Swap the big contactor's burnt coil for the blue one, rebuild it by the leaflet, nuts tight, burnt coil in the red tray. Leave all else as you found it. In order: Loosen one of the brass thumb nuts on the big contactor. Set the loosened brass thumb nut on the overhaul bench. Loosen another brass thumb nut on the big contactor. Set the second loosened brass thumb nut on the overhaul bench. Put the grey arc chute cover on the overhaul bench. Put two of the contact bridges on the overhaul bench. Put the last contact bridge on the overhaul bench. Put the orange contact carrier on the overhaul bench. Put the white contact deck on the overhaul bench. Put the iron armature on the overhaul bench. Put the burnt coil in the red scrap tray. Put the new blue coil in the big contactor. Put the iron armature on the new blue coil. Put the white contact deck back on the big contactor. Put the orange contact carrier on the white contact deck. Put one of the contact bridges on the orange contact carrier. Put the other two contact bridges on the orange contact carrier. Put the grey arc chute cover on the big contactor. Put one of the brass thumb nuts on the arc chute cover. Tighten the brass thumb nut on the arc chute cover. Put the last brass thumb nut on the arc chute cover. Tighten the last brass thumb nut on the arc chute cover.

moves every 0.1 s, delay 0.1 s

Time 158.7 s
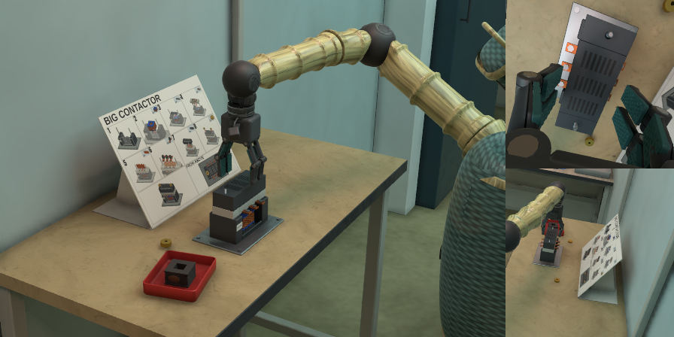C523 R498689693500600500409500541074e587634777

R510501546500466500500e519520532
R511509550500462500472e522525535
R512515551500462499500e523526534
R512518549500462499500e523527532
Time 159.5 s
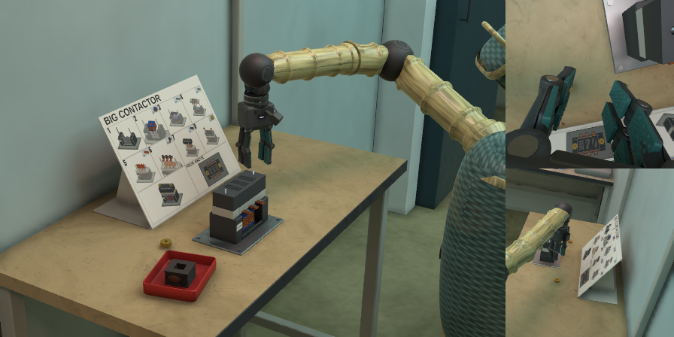C523 R507699731500600500416500445046e604653801

R506534525500481500500e514523515
R503530513501489500500e507516509
R501522505501495500500e502510504
R500512500
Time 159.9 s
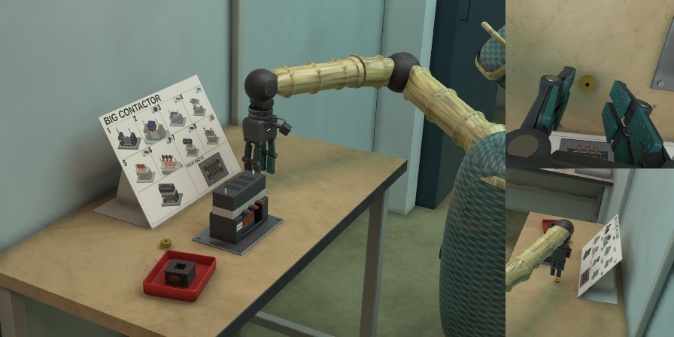C523 R509713743500600500437500422046e610663808

R500505499
hold
hold
R499503500500500500492
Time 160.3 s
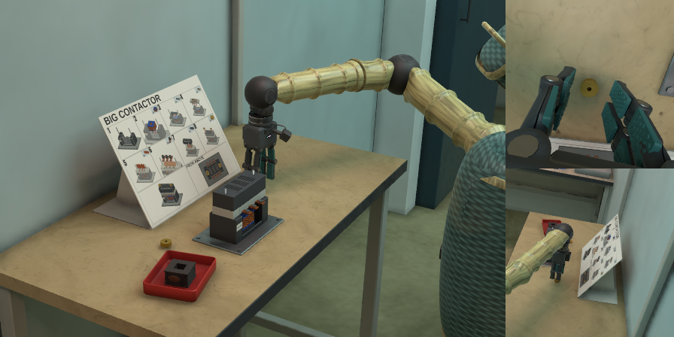C523 R509716743500600500438500421046e610664809

R498508501
R497514501
R497517501
R498516500e497510501
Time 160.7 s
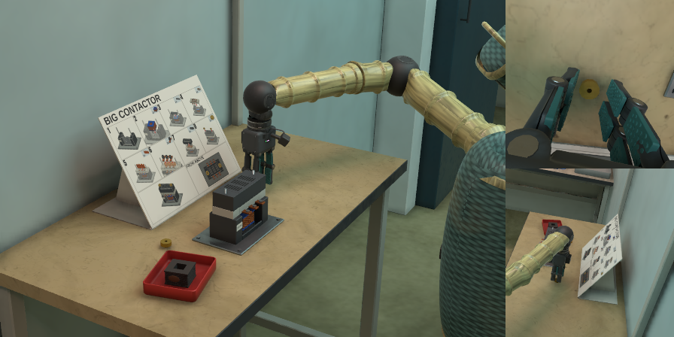C523 R508721744500600500438500421038e609666809

R500512500
R500506500
hold
hold
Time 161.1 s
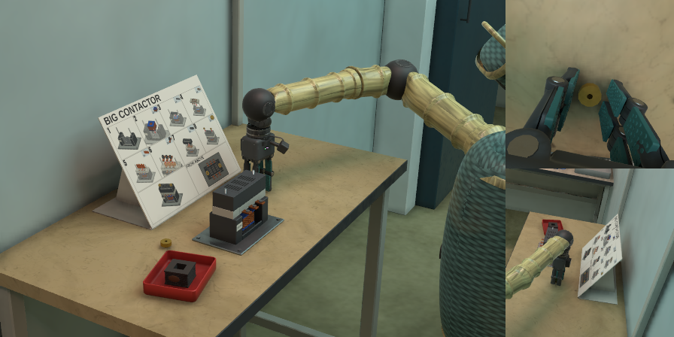C523 R508725744500600500438500421038e609668809

R500500499
R501500499500500500473
hold
hold
hold
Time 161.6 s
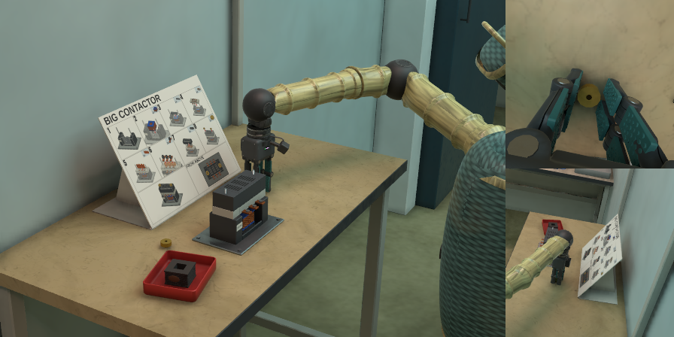C523 R508725744500600500438500421023e609668809

R499499500
R500494500
R500487499
R500477494500496500500
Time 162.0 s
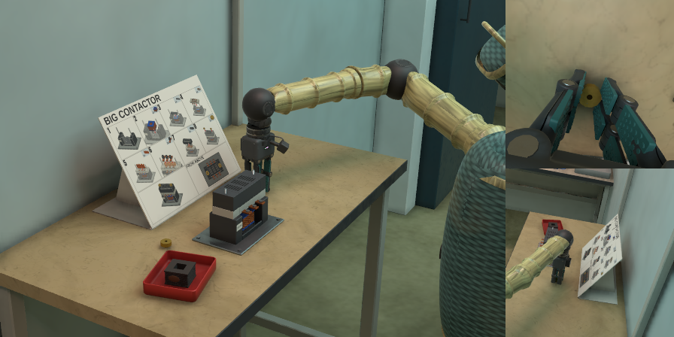C523 R508724744500600500438500421022e609668809

R499468488500490500500e495488494
R498462480500483500500e489487490
R498460473500477499500e485485487
R497460468500473499500e482483484
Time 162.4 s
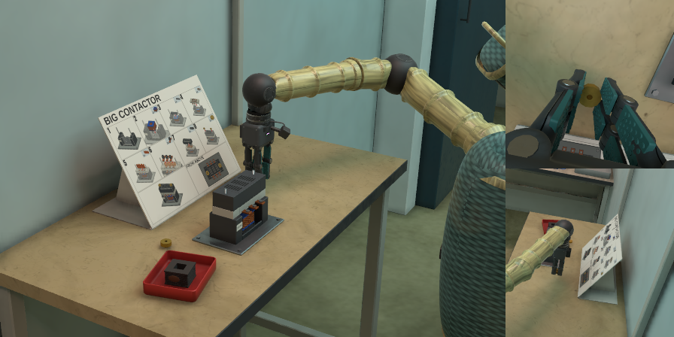C523 R508711739500600500450500413022e607662807

R497463465500471500500e481484483
R497465463500469500500e480486482
R497467462500468500500e479486480
R497470461500467500500e478489479
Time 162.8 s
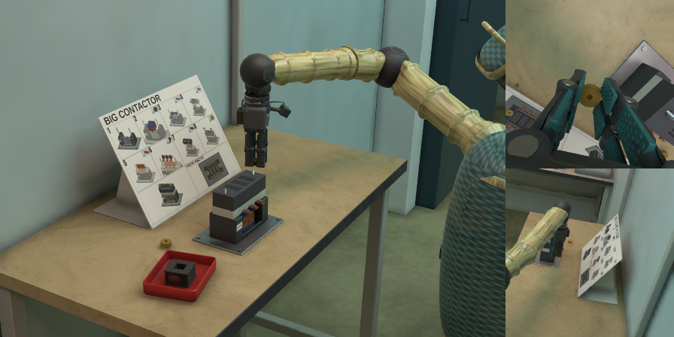C523 R507693722500600500497500400022e597654797

R497472461500466500500e477490478
R497478465500470500500e479493480
R498486472500476500500e483496484
R499499481500483500500
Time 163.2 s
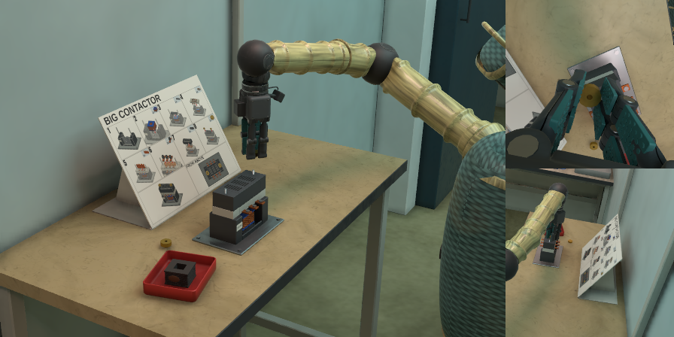C523 R506683708500600500539500408022e590651790

R499510490500491500500
R500514496499496500500
R500513498
R500508500
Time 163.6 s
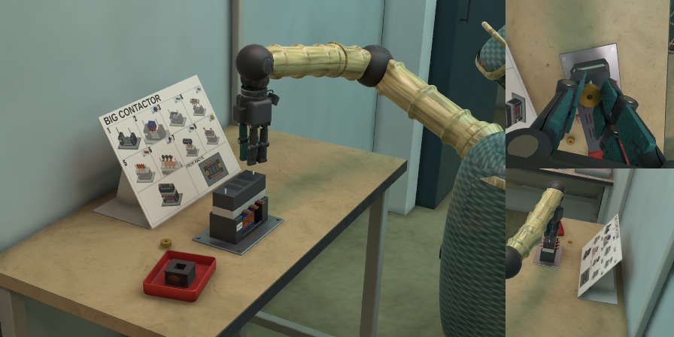C523 R505686703500600500554500416022e586653788

hold
hold
hold
R501503499
R501508499e498506501
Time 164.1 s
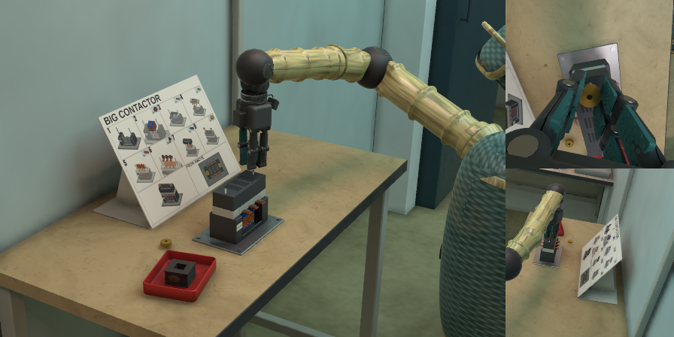C523 R505687703500600500554500416022e586653788

R500510500e499507502
R500509500501504500500e499504501
R500506499501522500500e502496500
R500502499500542500500e504489499
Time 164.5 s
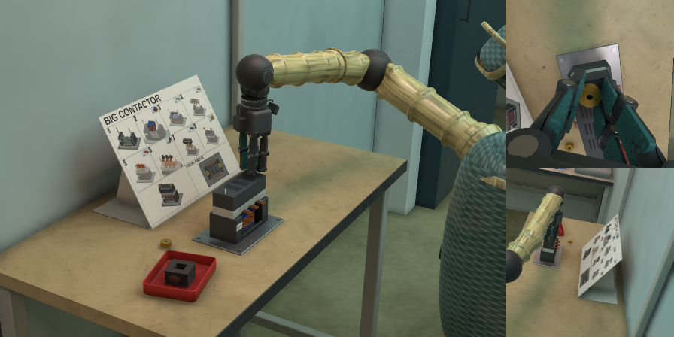C523 R505691703500600500552500415022e586655789

R500500499500552500500e506486499
R500500499500554500500e506485498
R500500499500553501500
R500500499500553500500e506484497
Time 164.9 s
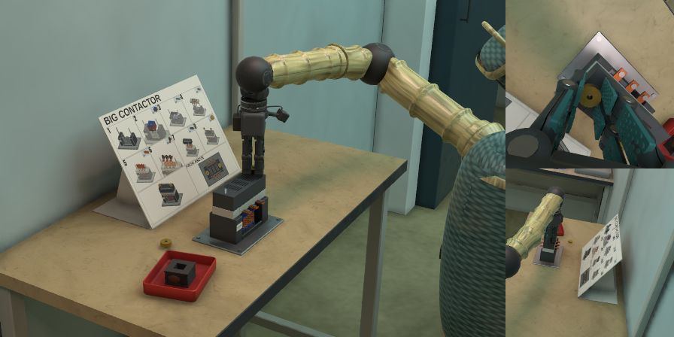C523 R505692703501600500475500403022e589647788

R500500499500554500500e506485497
R500500499500553500500e507484497
R500500499500553500500e507482496
R500500499500553500500e507482495
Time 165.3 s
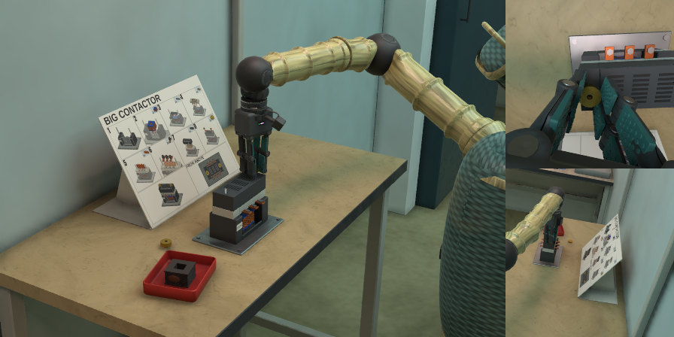C523 R505692703501600500413500451022e592640786

R500500499500554500500e507481494
R500500499501554500500e507481493
R500500499501553500500
R500500499500553500500e507480491
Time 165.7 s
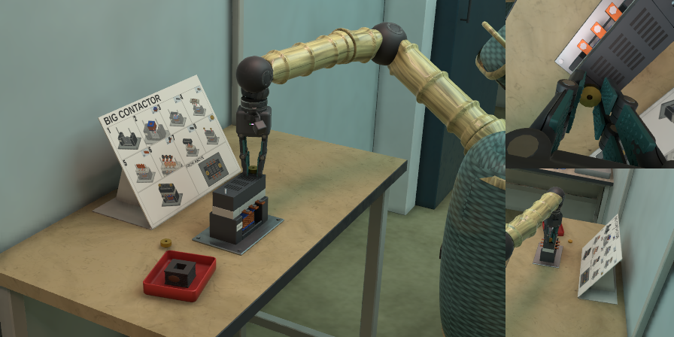C523 R505692703500600499402500519022e594634784

R500500499500554500500e507480491
R500500499500553500500e507479490
R500500499500553500500e507478488
R500500499500555500500e508477487
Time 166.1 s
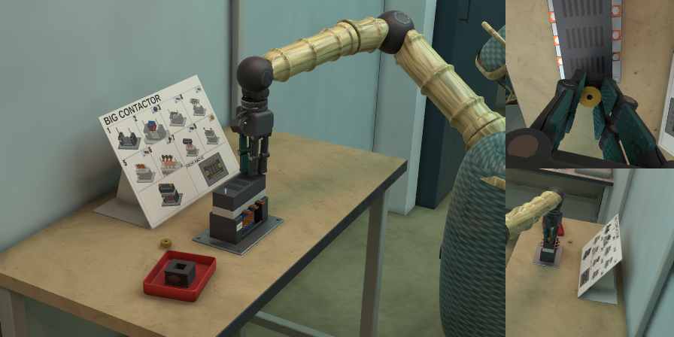C523 R505692703500600499454500589022e598623779

R500500499500556500500e508476485
R500500499500556499500e508475483
R500500499500556499500e508475481
R500500499500556500500e508475479
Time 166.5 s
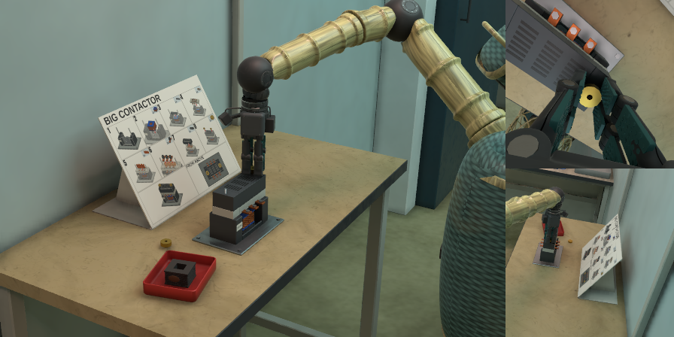C523 R505692703500600499535501594022e602612772

R500500499501556500500e508474476
R500500499500556500500
R500500499500556500500e508473472
R500500499501556499500e507475470
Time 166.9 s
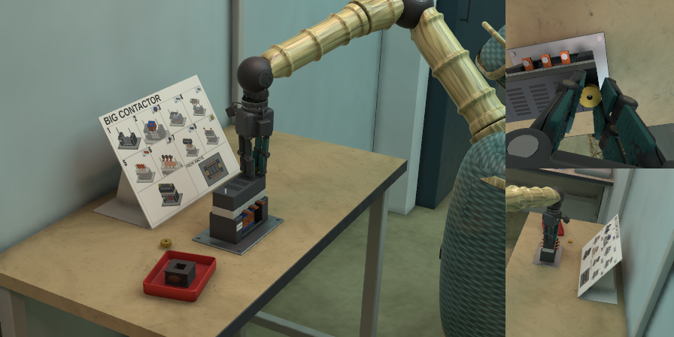C523 R505692703499600499593501537022e606601761

R500500499501556499500
R500499499501556500500e507475463
R500499499501557500500
R500499499500556500500e506477459
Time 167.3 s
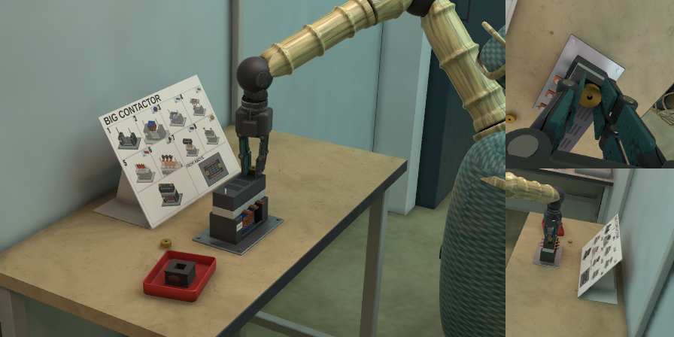C523 R505692703500600500593500464022e608593750

R500499499501549500500
R500499499501528500500
hold
hold
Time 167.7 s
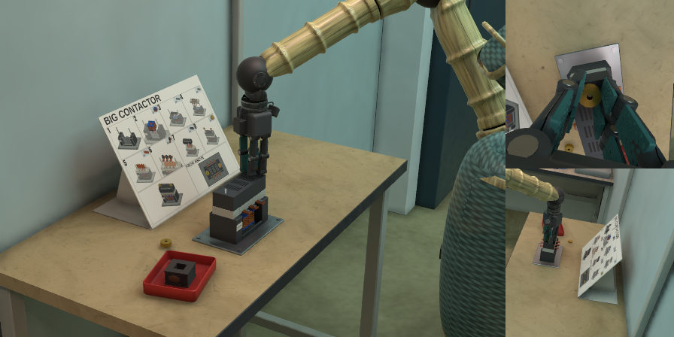C523 R505692703500600500551500414022e611585735

R500499500500500500515
Re499502503
hold
hold
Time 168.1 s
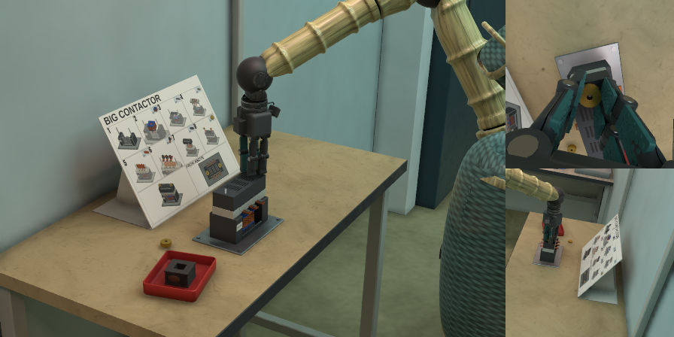C523 R505692703500600500550500414022e611585736

R500499499
hold
R500500500500499500500
R500500500500482500500
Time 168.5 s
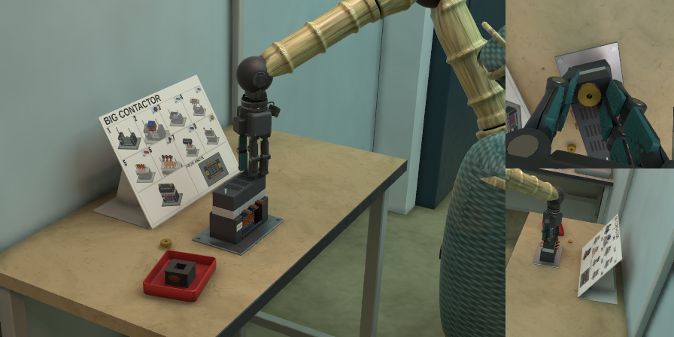C523 R505692703500600500551500414037e611585736

R500500500500459500500e495516532
R500501500500445500500e493523543
R500501501500442500500e492525543
R500500499500442500500e492526539
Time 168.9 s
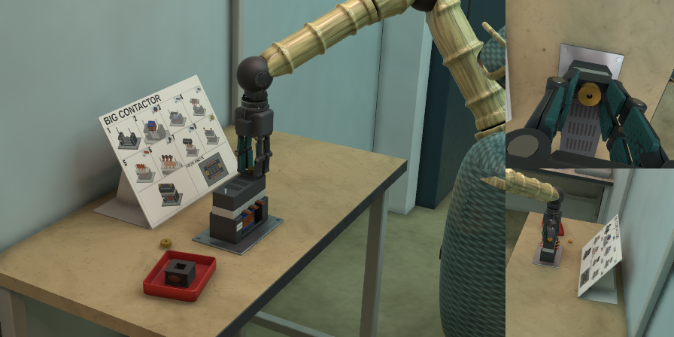C523 R505692703500600500591500459037e608593751

R500500499500442500500e491527535
R500501500500442500500e491528533
R500500500500442500500
R500500500500443500500e491528526
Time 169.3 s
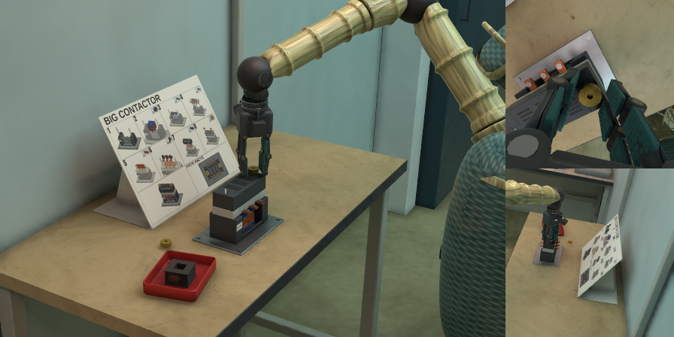C523 R505692703499600500590501544037e604605765

R500500499500444500500e490529525
R500501500500444499500
R500500500500445499500e491525519
R500500499500445500500
